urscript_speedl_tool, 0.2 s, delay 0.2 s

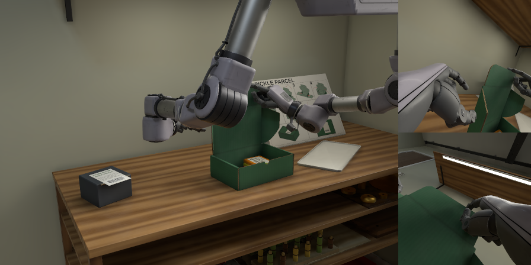R 185 285 1411, -77 25 59, -31 -95 1, 0, tips 33 78 95, 27 111 121, 5 40 64, -11 37 59, -27 36 54. L -10 325 1271, 75 43 49, 36 36 -86, 29, tips 15 -16 124, 23 -77 125, 5 -44 74, -11 -40 66, -27 -38 59. Base. Camera 525, -1 27 96, 100 3 0

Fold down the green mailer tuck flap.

speedl(in_tool([0.024, -0.015, -0.056, 0.00, 0.00, 0.00]), a=5) # right
rq_move(255) # right
set_thumb([0.000, 0.000, 0.000]) # right
set_index([0.000, 0.000, 0.000]) # right
set_middle([0.000, 0.000, 0.000]) # right
set_ring([0.000, 0.000, 0.000]) # right
set_little([0.000, 0.000, 0.000]) # right
speedl(in_tool([0.000, 0.000, 0.000, 0.00, 0.00, 0.00]), a=5) # left
rq_move(179) # left
set_thumb([0.000, 0.000, 0.000]) # left
set_index([0.000, 0.000, 0.000]) # left
set_middle([0.000, 0.000, 0.000]) # left
set_ring([0.000, 0.000, 0.000]) # left
set_little([0.000, 0.000, 0.000]) # left
set_base([0.000, 0.000, 0.00])
